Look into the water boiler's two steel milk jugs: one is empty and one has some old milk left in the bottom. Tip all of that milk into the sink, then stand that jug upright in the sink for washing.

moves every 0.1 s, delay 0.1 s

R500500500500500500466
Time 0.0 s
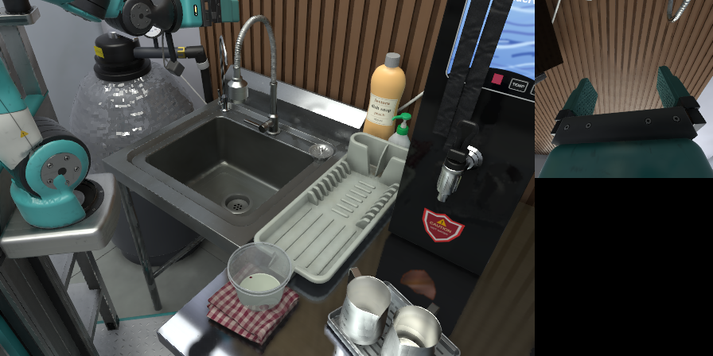C539 R469565460566523572425525561094e391514375

R501501499499500500500
R502502498498501500500
R506507495494502498500
R512515490488503497500
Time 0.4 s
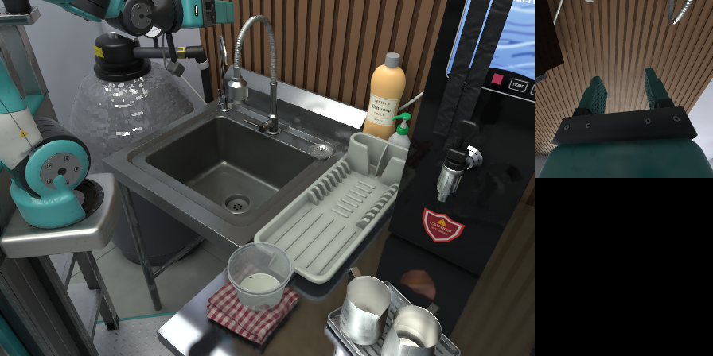C539 R470566459567525570426528561060e391513375

R521525482481505496500
R528533475474507495500
R533539470468507496500
R536543467465507497500
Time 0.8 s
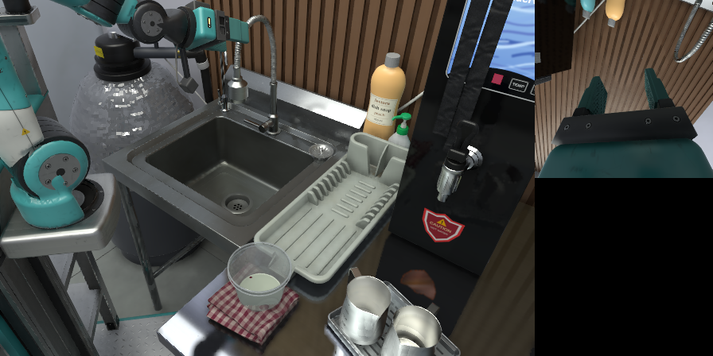C539 R481579450574543552433553552060e397512382

R537544465464506500500
R537544465464505502500
R536544464465504505500
R536545464465504508500
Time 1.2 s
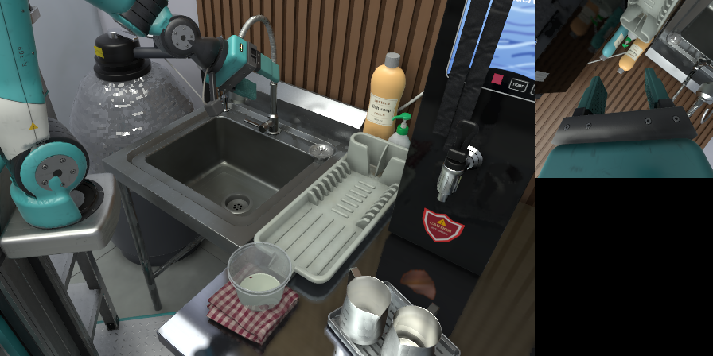C539 R497597435575563519434572524060e412513395

R535544464466503510500
R535544465467503513500
R535543465470503515500
R534543466472502517500
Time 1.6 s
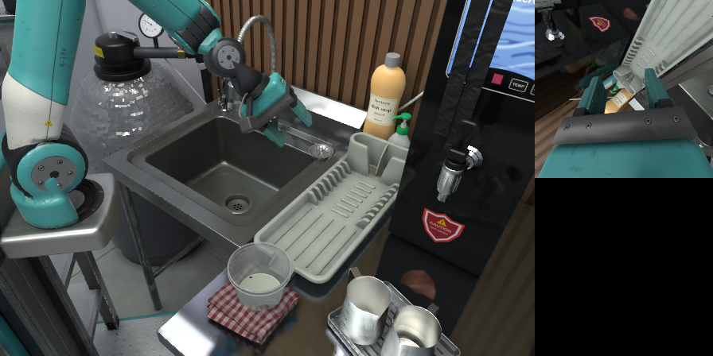C539 R511616420563576483422563494060e433521408

R534543465474502520500
R533542466476502522500
R532541467480502522500
R530541468483502521500
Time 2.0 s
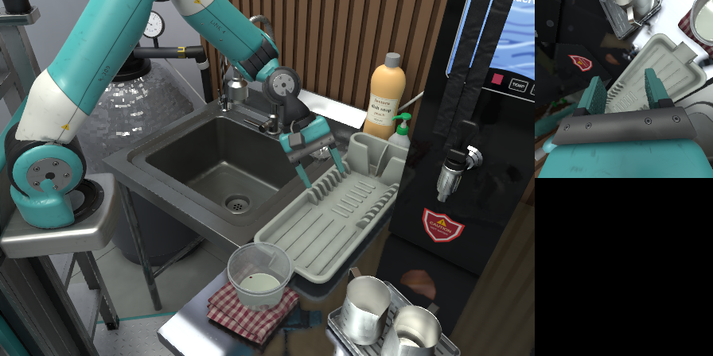C539 R523631407541581457409536480060e452533415

R526538469487502519500
R521535472490502517500
R515528477493502512500
R510521483496501508500
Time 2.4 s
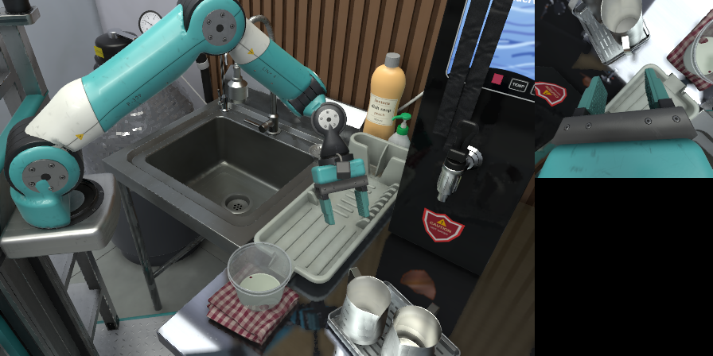C539 R534647395518580442402506479060e471554417

R505513489498500504500
R503507494
R501502498500500500500
hold
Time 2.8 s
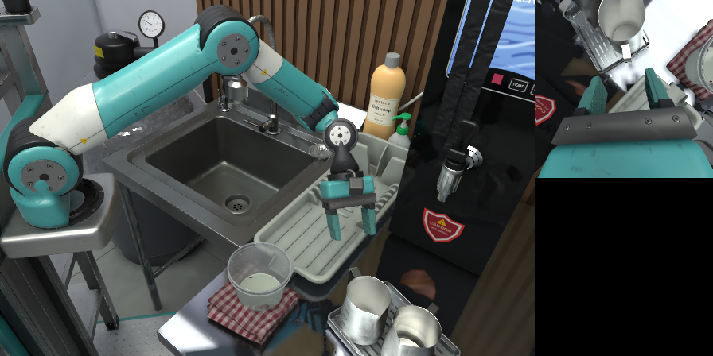C539 R536652391513579440402500479060e476562416

R500500501500500500500
hold
R500500500500500500484
R500501499
R500503497
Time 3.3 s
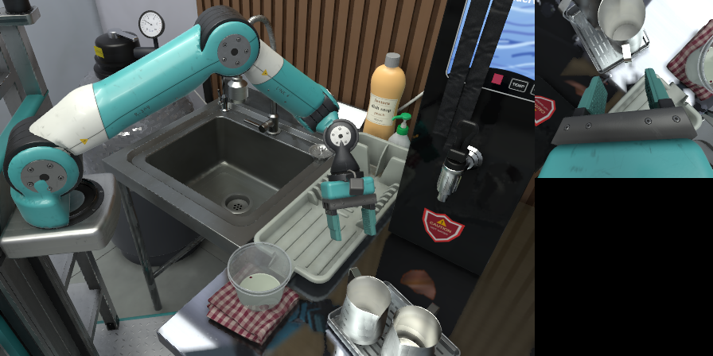C539 R536652391513579440402500479059e476563416

R499510493
R499518488
R499525485501499501500
R500527482
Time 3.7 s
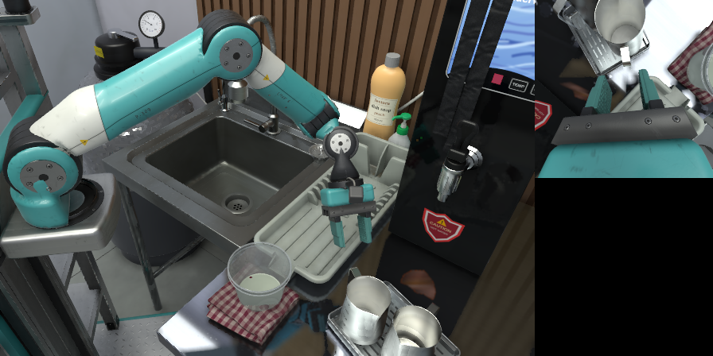C539 R536657387513579440402500479044e479566413

R501523483
R502519485500500500492
R502514488
R501511491
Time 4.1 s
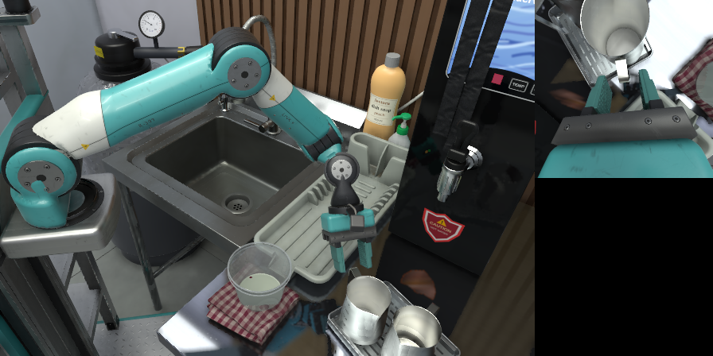C539 R536666381512579441402499479044e481570410

R501506494
R501503497
hold
R500500500
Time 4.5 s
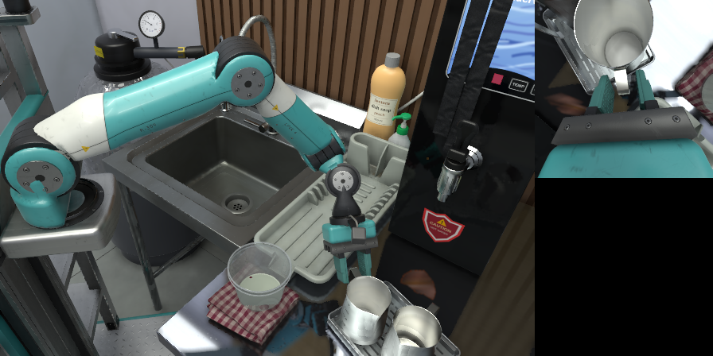C539 R537669378512579440402499479036e483573409

R500500500500500500464
hold
hold
hold
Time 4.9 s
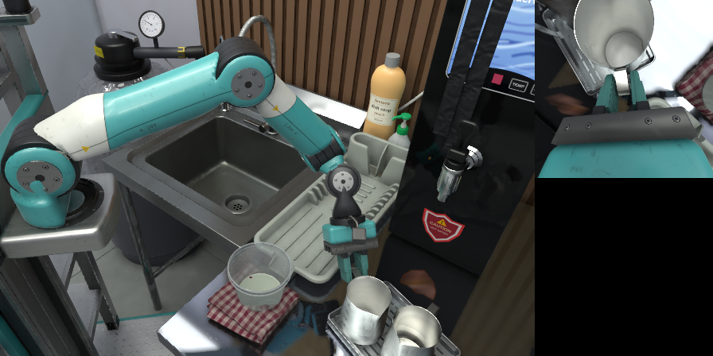C539 R537669378512579440402499479014e483573409

hold
hold
R499497500501500500500
R499493501
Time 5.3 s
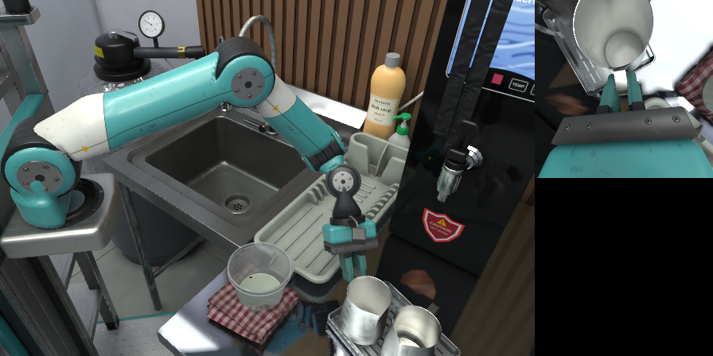C539 R537669378512579441402500479014e483572408

R499485501
R498477502
R496469506499500499500
R494467512
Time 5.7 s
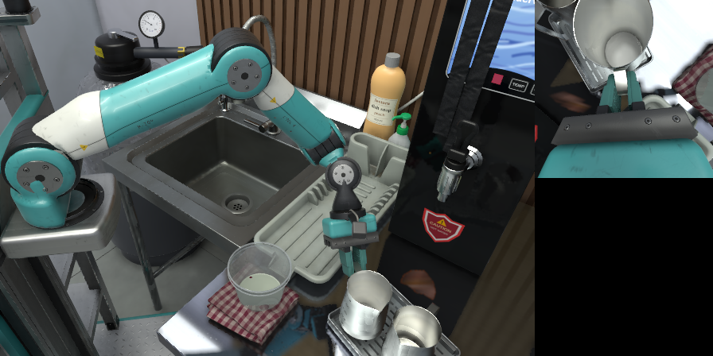C539 R536664379512580442402500479014e481568408

R492468517
R491470519
R493479515
R496489508
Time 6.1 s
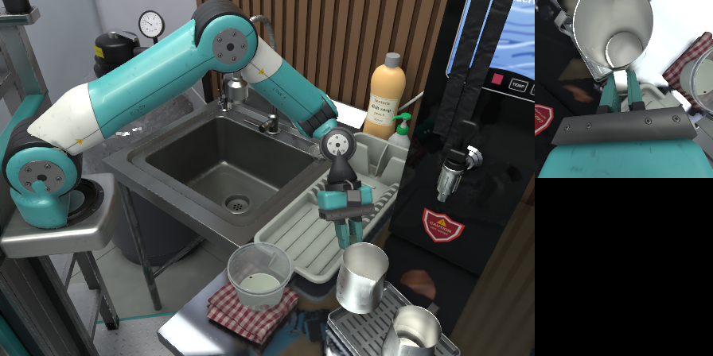C539 R533651385513580441402500479014e475558411

R498496503
hold
R500499499
hold
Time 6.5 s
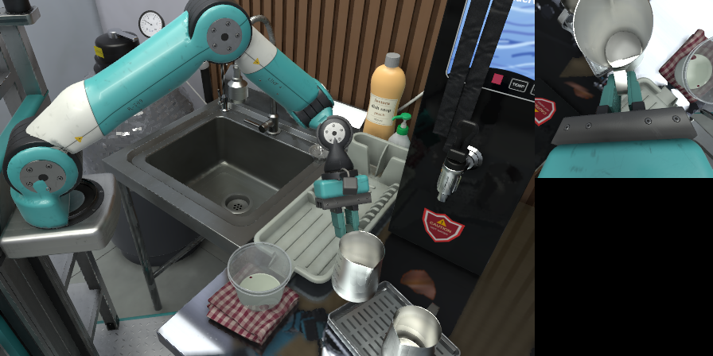C539 R532648387513580441402500479014e474556412

hold
R500499500499500500500
R499499501
R499499503499499500500
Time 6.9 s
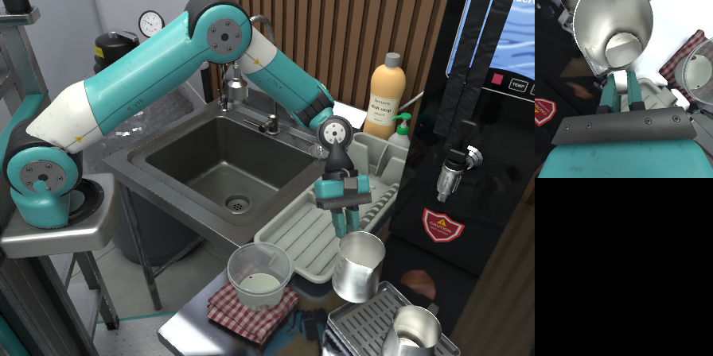C539 R532648387513580441402500479014e474556413

R495498508499498500500
R490496515500496500500
R484493525500494500500
R479491534499493500500
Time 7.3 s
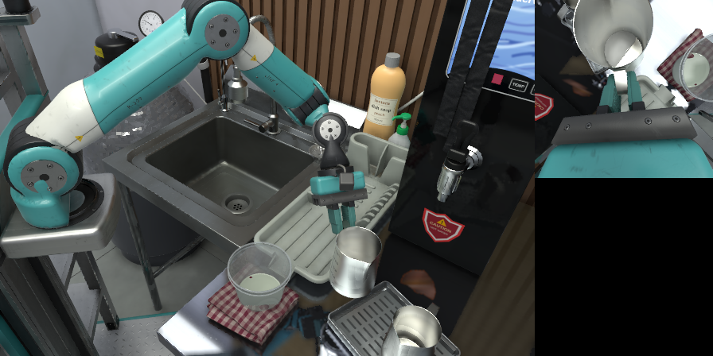C539 R529647391515580441403500475014e470552416

R475490542499491500500
R472489546499490500500
R470489548500489500500
R470490548501489501500
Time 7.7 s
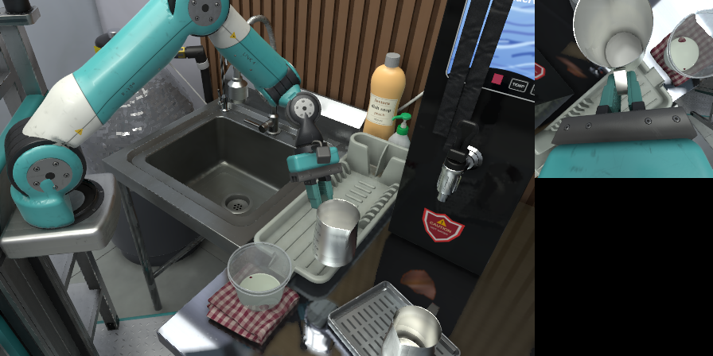C539 R518643409523579443408500462014e459546425

R470491548502489502500
R471494548504490503500
R471497549507490504500
R470501550510490507500
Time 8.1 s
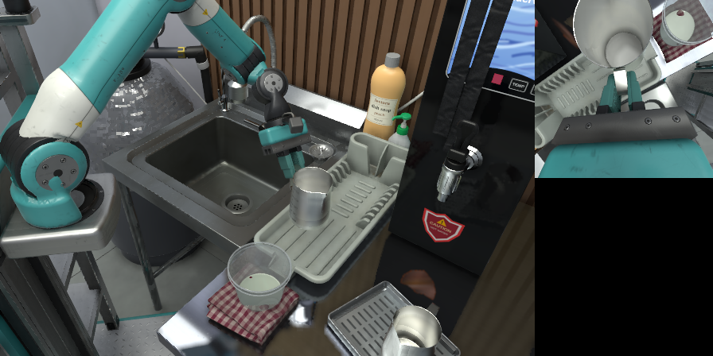C539 R507640427529581450414499449014e451541431

R470503551513490509500
R470504552514490510500
R470504551513491511500
R469506551513491512500
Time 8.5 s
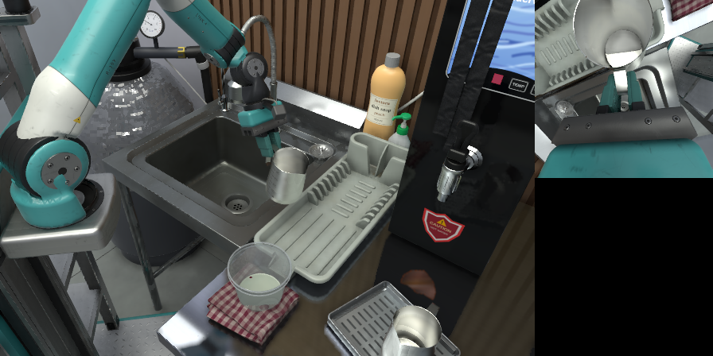C539 R493641450524593471423500436014e442537433

R469510549513492512500
R469515545513493512500
R468522543513495513500
R468528539513498514500
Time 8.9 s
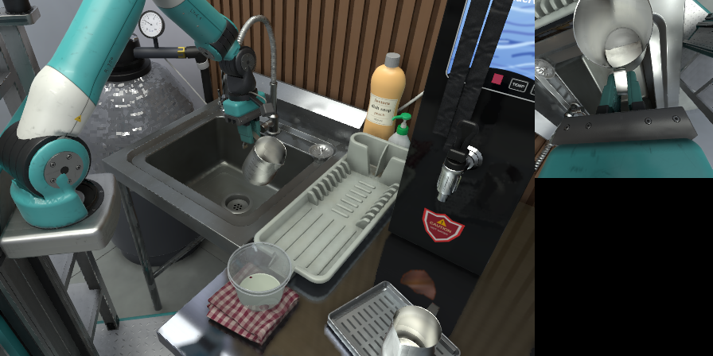C539 R479646470509599490431499428014e441539437

R468534537514499515500
R469537534514500514500
R469537533514500514500
R469537533513500514500
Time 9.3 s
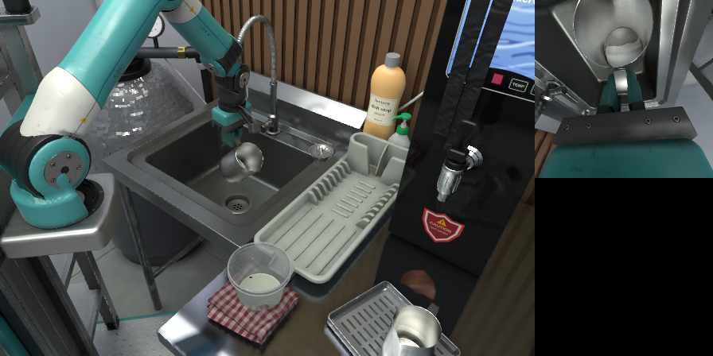C539 R466660485489599509432499427014e446549444

R468538533514501515500
R469536533514501515500
R472532529514501514500
R477527525514501514500
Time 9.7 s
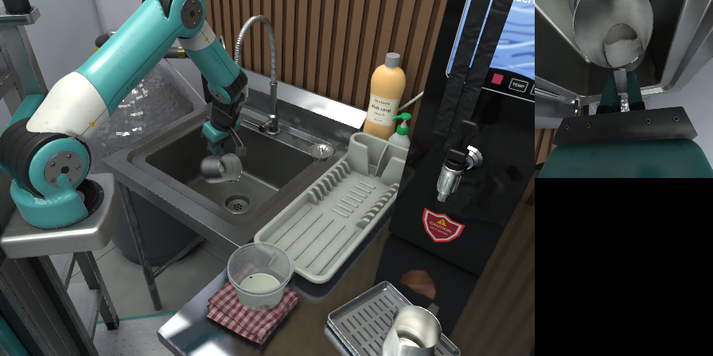C539 R454674497471592526432499427014e451562449

R483520518514502514500
R489513512513503514500
R494506507513503513500
R498502504514504513500
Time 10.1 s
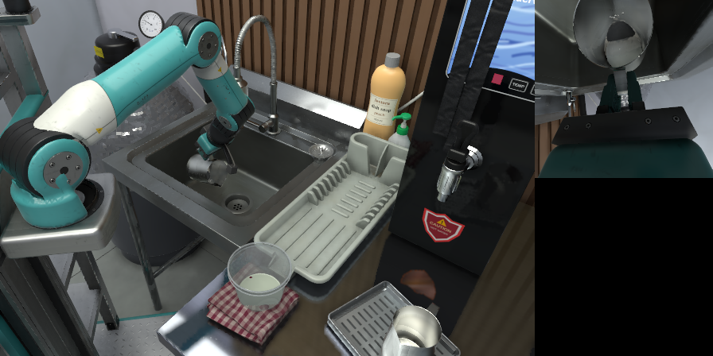C539 R445683506453576545430499428014e458580451

R498500502514504513500
R498500502514504513500
R498500502514503513500
R499499502514503513500
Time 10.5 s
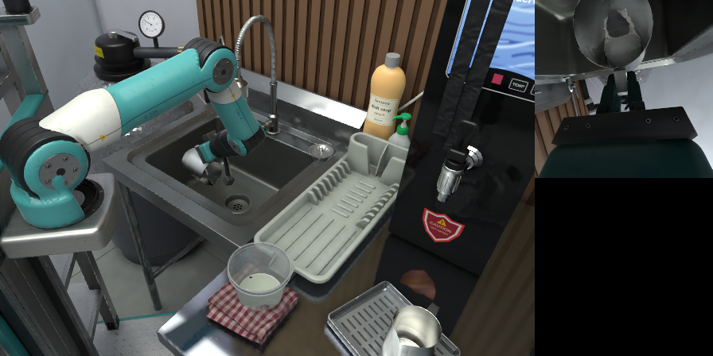C539 R444683507444559559427500432014e464589448

R498499502513504512500
R498500501513504511500
R498499501511503509500
R500500501509502507500
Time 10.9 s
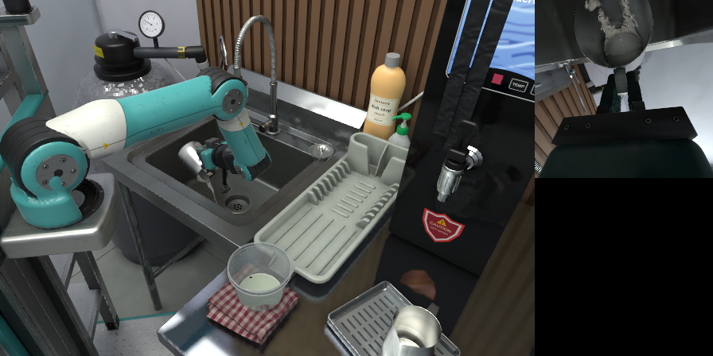C539 R443683508439533572423499436014e469606444

R499499501506501505500
hold
R500499500501500501500
R500500500501500501500
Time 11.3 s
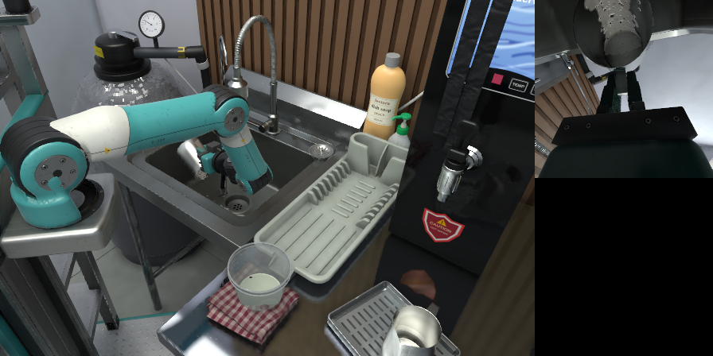C539 R443683508439525575423499437014e469610443

hold
hold
hold
hold
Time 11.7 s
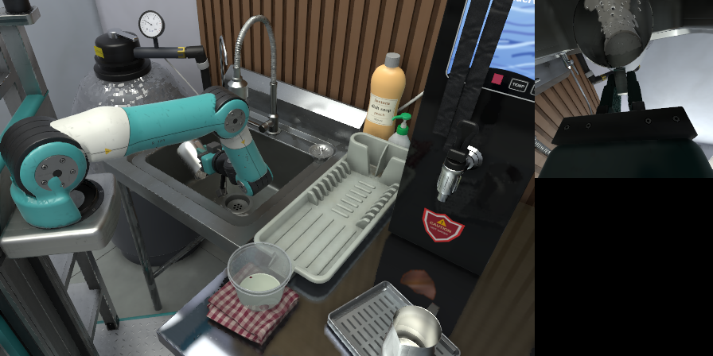C539 R443683508438524575423499437014e469611443

hold
hold
hold
hold
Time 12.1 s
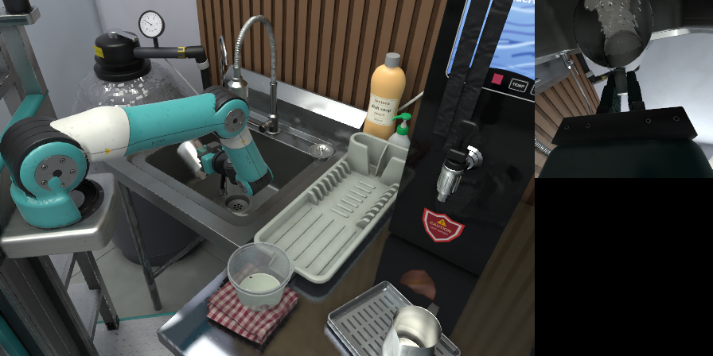C539 R443683508438524575423499437014e469611443

hold
hold
hold
hold
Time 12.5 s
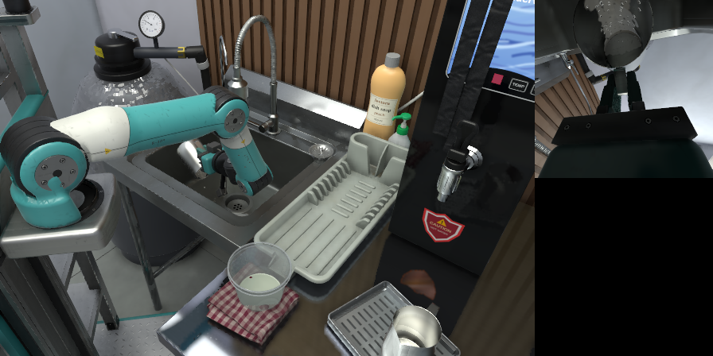C539 R443683508438524575423499437014e469611443

R500500499500500499500
R501501499499499497500
R502505498495497494500
R502508497490494491500
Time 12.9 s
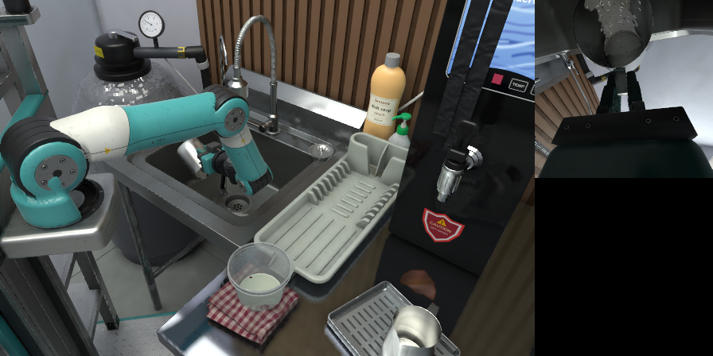C539 R443683508439526575423500436014e469610443

R503511496486492488500
R504513495483490484500
R506515494483490482500
R506514494484490481500
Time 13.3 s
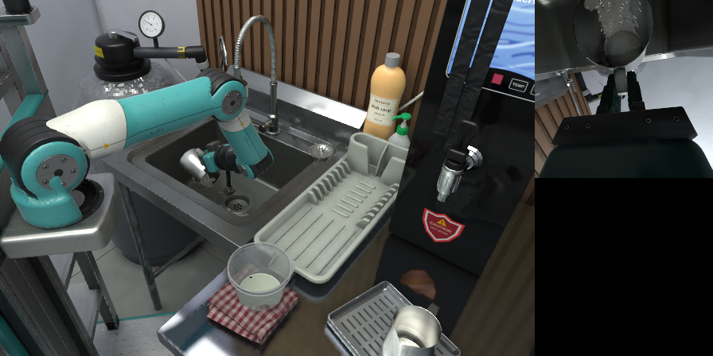C539 R444688506438553558432501427014e466597447

R507514493484489480500
R507513494484489480500
R508514494485490479500
R508513494486490479500
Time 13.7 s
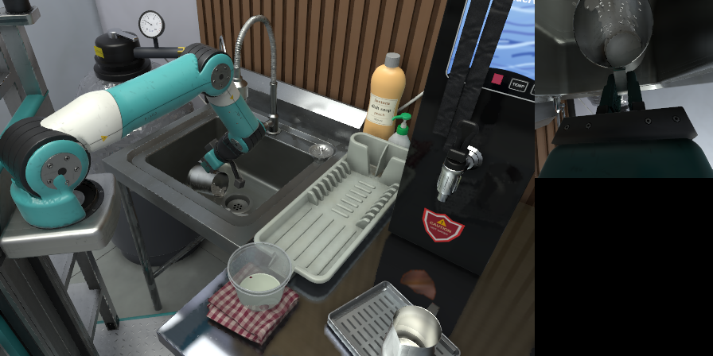C539 R447694504449578536443500418014e460590452

R508512494487489478500
R509512495488489477500
R511513496489489477500
R513513498490489477500
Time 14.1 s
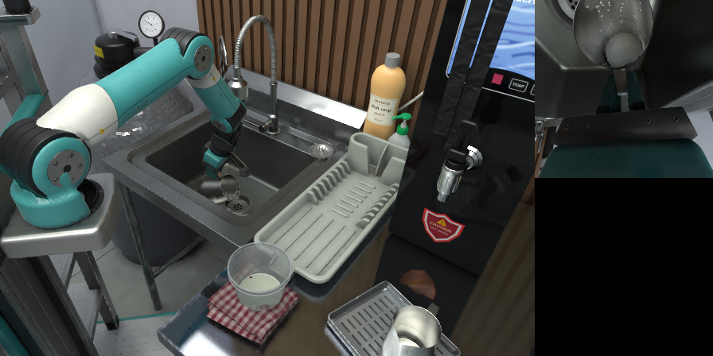C539 R451700501477597511458500409014e446585461

R518514502491488476500
R522515505492487476500
R527515508494487476500
R529515510495486476500
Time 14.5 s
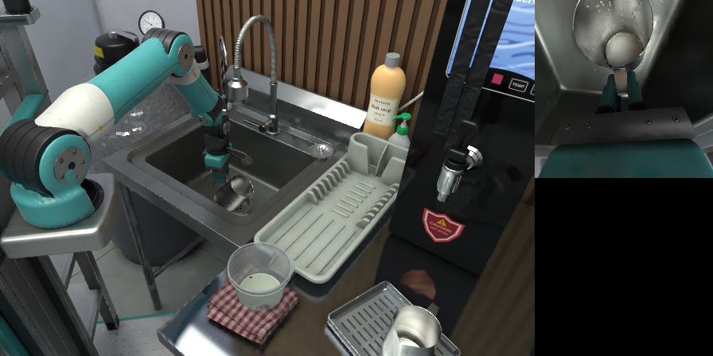C539 R460706502510600498474500403014e436591468

R529515511496486476500
R529515511497486476500
R528516511498487477500
R525518510500488479500
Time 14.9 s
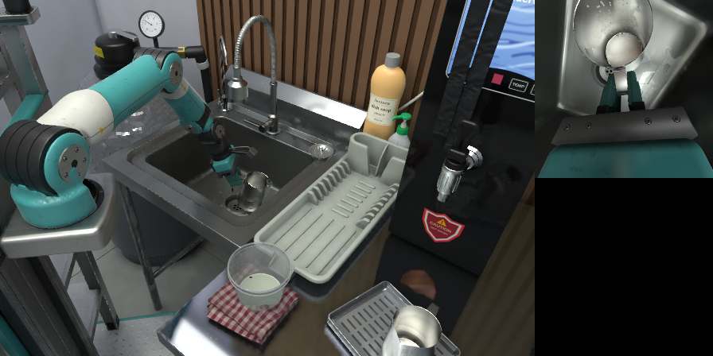C539 R472712506543590498494500400014e429605470

R519522508501491483500
R511524505501494489500
R506524503
R502522501500498498500
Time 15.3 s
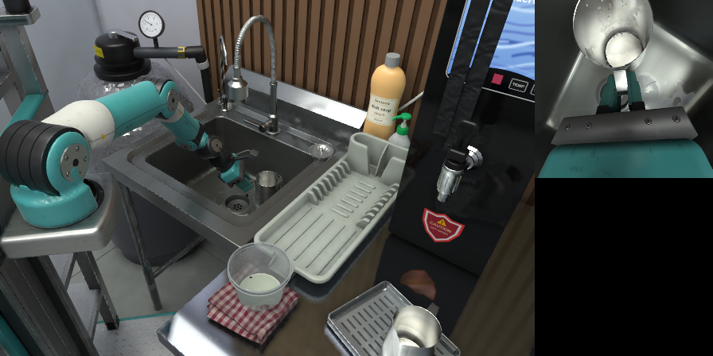C539 R478720509559581503505500400014e426618469

R501517500500499499500
R500511500
R500506500
hold
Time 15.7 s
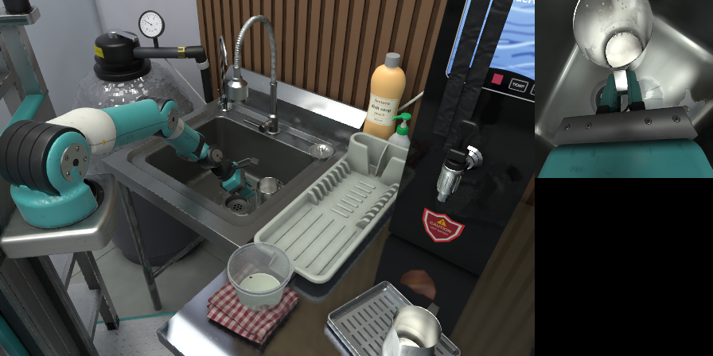C539 R479727510561579504506500400014e425628467

hold
hold
R500500500500500500500
hold
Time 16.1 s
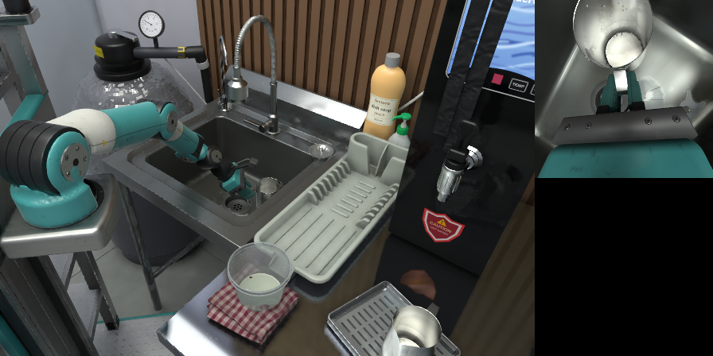C539 R479727510562579504506500400014e425629467

hold
hold
R500500500500500500532
hold
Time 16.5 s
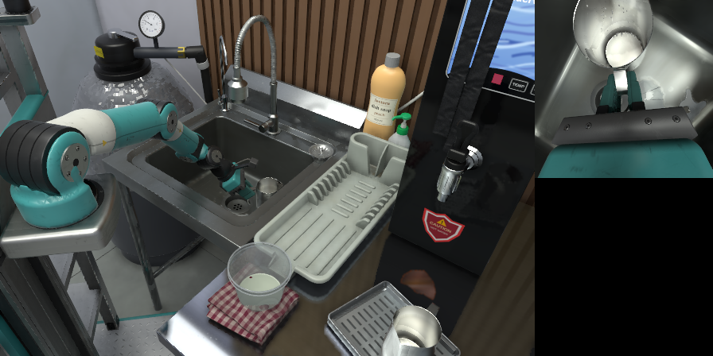C539 R479727510562579504506500400014e425629467

hold
hold
R499500500
R498499500
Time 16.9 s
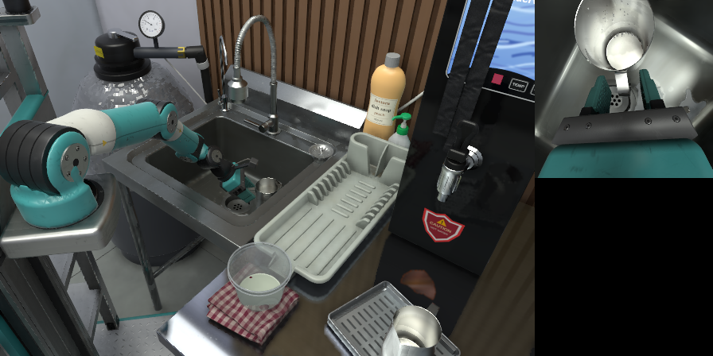C539 R479727510562579504506500400046e425629467

R494495500500500501500
R489486499
R485476499
R483466499
